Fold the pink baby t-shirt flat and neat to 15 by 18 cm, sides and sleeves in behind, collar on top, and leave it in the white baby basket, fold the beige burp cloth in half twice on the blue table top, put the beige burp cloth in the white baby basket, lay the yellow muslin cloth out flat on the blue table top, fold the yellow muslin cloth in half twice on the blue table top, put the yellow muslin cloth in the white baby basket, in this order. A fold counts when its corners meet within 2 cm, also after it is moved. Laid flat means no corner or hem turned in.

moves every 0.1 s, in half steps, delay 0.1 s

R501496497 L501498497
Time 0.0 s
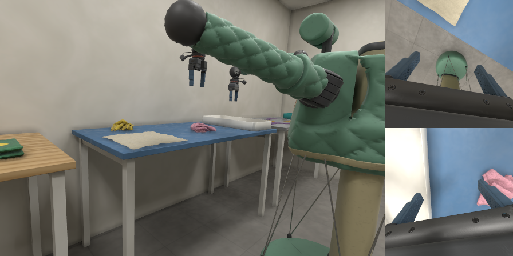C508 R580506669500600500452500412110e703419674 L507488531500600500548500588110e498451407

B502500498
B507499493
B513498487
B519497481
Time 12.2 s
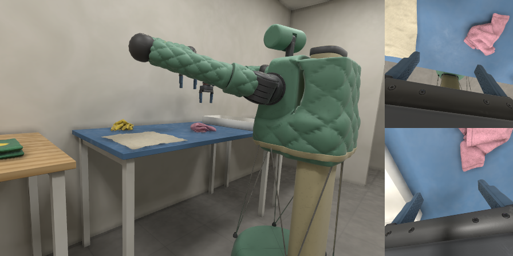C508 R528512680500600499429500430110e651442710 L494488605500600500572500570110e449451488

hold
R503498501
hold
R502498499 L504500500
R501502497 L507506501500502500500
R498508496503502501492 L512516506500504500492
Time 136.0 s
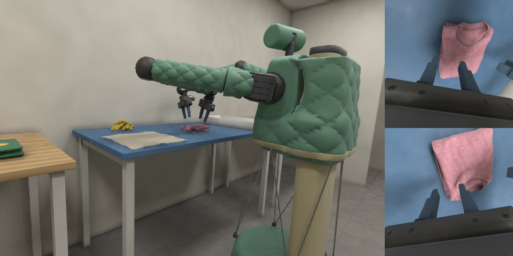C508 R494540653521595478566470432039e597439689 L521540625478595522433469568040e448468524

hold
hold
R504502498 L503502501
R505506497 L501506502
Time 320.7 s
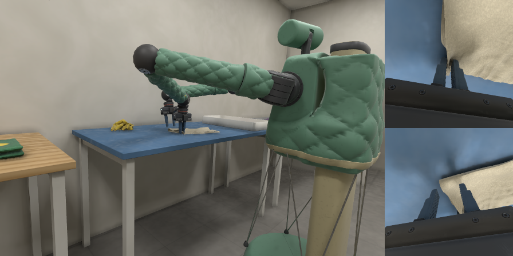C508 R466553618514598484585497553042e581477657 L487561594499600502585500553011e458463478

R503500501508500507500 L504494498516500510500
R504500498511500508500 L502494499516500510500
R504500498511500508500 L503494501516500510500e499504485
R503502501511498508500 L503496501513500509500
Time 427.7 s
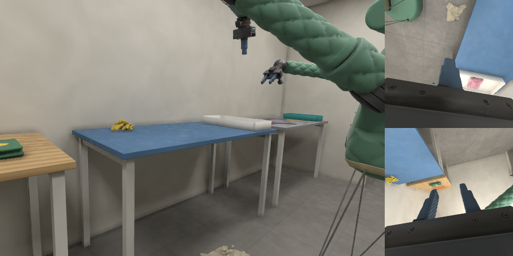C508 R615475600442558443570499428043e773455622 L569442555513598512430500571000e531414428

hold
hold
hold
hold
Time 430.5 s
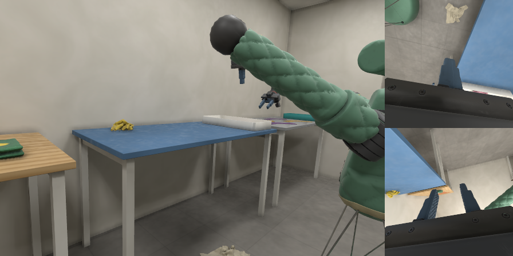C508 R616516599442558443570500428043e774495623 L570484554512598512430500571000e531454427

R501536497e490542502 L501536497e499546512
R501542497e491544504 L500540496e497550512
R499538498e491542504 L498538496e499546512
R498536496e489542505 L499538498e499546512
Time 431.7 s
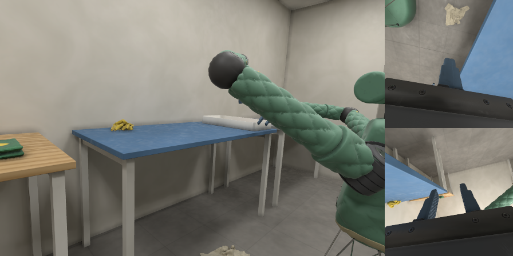C508 R616542599441558443570500428043e774522622 L570510554512598512430500571000e531481428

R501532497e490540502 L501532497e501544511
R499524498e490536502 L500524496e502540510
R500516496e490526502 L500516496e501528511
R500508496e491514504 L499508498e498516510
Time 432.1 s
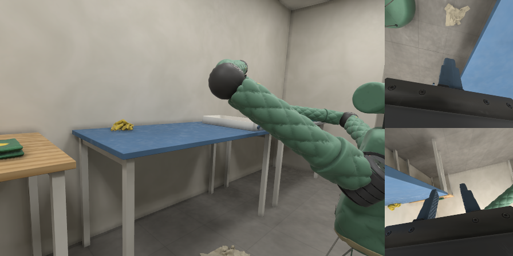C508 R616549599442557443570500428043e774530622 L570516554512598512430500571000e531488428

hold
hold
hold
R499502498 L500504496500502500500
R499508498502500499500 L500510496500504500500
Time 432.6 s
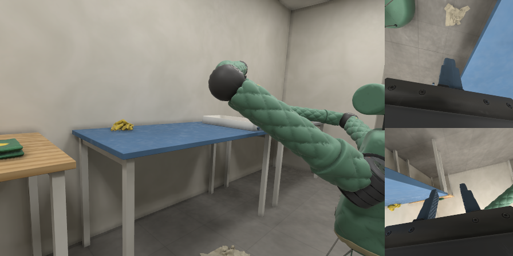C508 R616549599441557443570500428043e774530622 L570517554512598512430500571000e531489428

R500516496 L502520495501508502500
R499526494503500496500 L503530496501512502500
R499534494505500496500 L505542496501514502500
R497542493505500497500e489506505 L504552494502518504510
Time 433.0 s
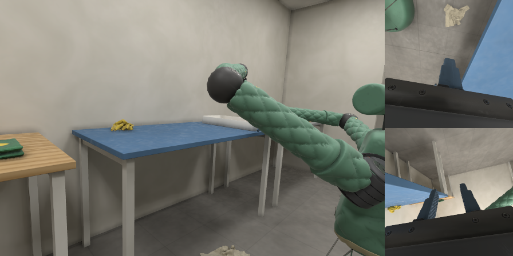C508 R616554599443560444570500428043e773531623 L570522554512599512435499576000e529492428

R498550490507498497500e487504504 L505560491502522504507e483530506
R498558490508498494500e483504506 L506568493502524504500e481534507
R498566490507500492500e482508509 L506578493504526503500e477542509
R498572490508500494500e480510509 L506586493502530504504e476548509
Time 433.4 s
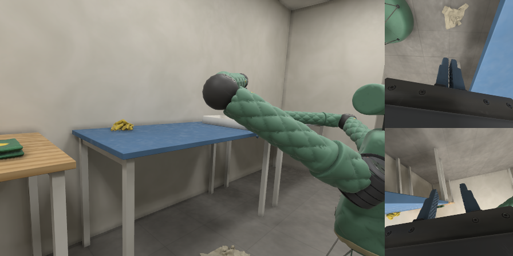C508 R615566597445564446570501429043e771532624 L571537553511599511449496586004e525499428

R497578488510498493500e476510509 L506592490503532505500e477550511
R497580488509498491500e474508510 L507592492503532505505e477550513
R497580488510500493500e472508511 L506594490503534505500e477552513
R498582490510500493500e469508510 L508598489503536505503e478554515
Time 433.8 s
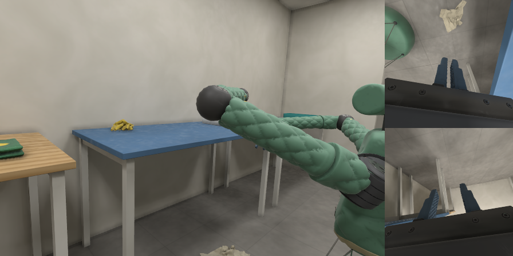C508 R614584595449570450571501430043e768534625 L573558551510599510472493596008e520509429

R497582488509498491500e466508512 L508596489502534504500e481554516
R497582488509498491500e461508512 L507594492502532504500e482554518
R497580488510500493500e461508512 L507594492502534504500e484552518
R498582490510500493500e459508511 L507596492502534504503e484552518
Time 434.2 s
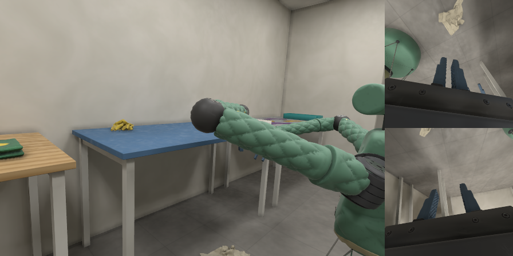C508 R614603593454576455572502430043e762535627 L574579550509599509498491600011e516519431

R498582490510498493500e452508512 L507598492503534505500e487554519
R497582488509498491500e450508511 L507598492503534505500e487554519
R497582488509498491500e448510512 L509596491502534504500e488556521
R497582488510498493500e451522512 L507596492502536504504e488558521
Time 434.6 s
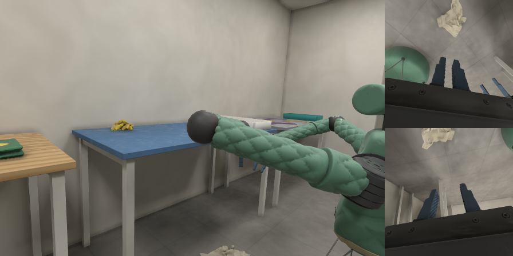C508 R613622591459582459573502432043e753536629 L576601549508599508524490596014e514530434

R497580488510500493500e453536513 L507594492502534504500e492554521
R498584490509500491500e458550514 L507596492502534504500e493552523
R498580490509498491500e455544513 L507594492502534504500
R498580490510498493500 L506596490500534504504
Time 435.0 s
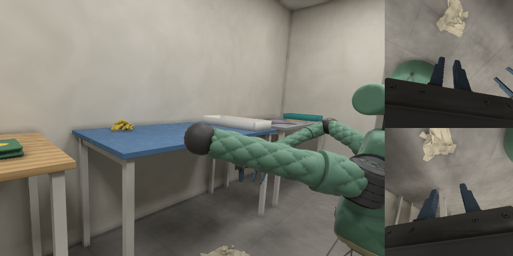C508 R612641589465587465574503432043e744544632 L577623547507600507549491587018e512540438

R495582489510498493500e452546510 L506598490500534504500
R497582488509500491500e453552509 L506594493502534504500
R497584488509500491500e448542507 L507596492502534504500
R495580489510498493500 L507594492502534504504
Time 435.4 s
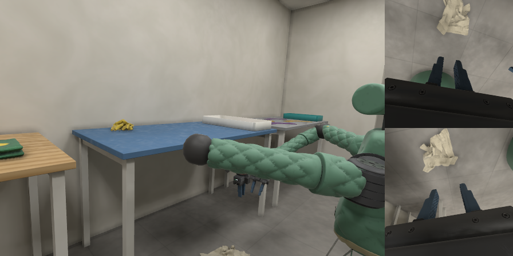C508 R611660587470591470575502433043e735552633 L579645546506600505570492571022e512551442

R498582490510498493500e451554504 L507596492502534504500e505556529
R498582490509498491500e456564501 L507594492502534504500e505552529
R498582490509498491500e448554498 L510596493501534502500e507550532
R498578490510500493500e441538497 L507594492499532503503e507552528
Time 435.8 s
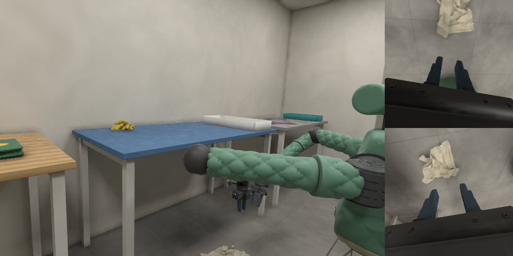C508 R610679585477594476576502435043e725563633 L581667544504600504587494549026e512562448

R497580488510500493500e442548494 L507594492500534504500e510558531
R497584488509498491500e459578493 L507598492502534504500e513560532
R496580491509498491500e460576490 L507596492501534502500e513552532
R498584490510498493500e450562488 L507596492499534503504
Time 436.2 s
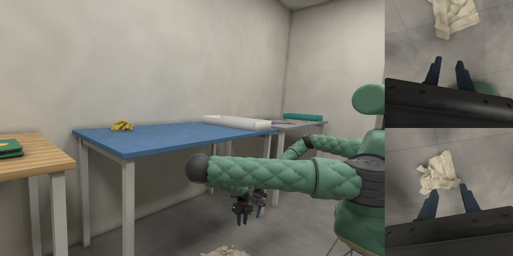C508 R610700583484597483577502436043e715575632 L582692542503600503597496522029e515573454

R496578491510498493500e445548486 L506592495499534503500
R498580490509498491500e444548485 L507594492501534502500
R498582490509500491500e442552481 L507596492501534502500
R497584488510498493500e448560478 L507596492499534503504
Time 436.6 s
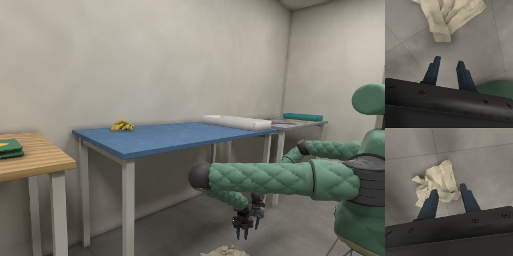C508 R609716581489599489578501437043e704585629 L584710541503600502600497499033e518584461

R496576491508498494500e469576477 L508590494501534502500
R498574490507498492500e477582475 L508588494501532502500
R500568491507500492500e471562476 L506578495499528503500
R497560493508500494500 L505570496499526503500
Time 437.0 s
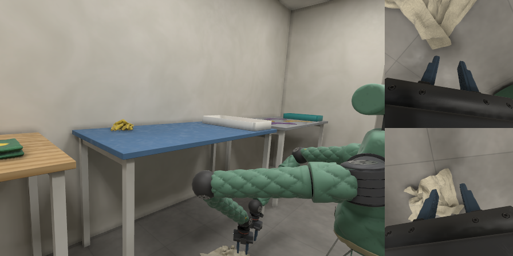C508 R608734579495600494579500438043e698599624 L585731540502600501597499475037e523594468

R497552495507498497500 L503562496501522502500
R499544494505498497500 L506552495501518502503
R499522498 L503526496501510502500
L501506497500504500500
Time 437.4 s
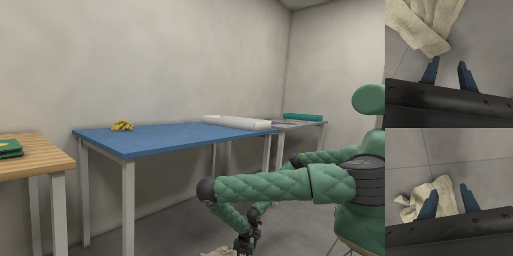C508 R608745578498600498579500439043e693606621 L586744539500600500592500460040e527601471

L500498500
hold
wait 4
R500498500 L498496501
hold
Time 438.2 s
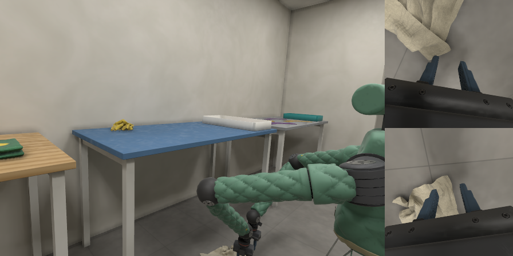C508 R608745578498600498579501439043e693606621 L586744539500600500591500459040e527600471

R500498500 L501498502
hold
hold
R499510498501500497500 L501512497500504500500
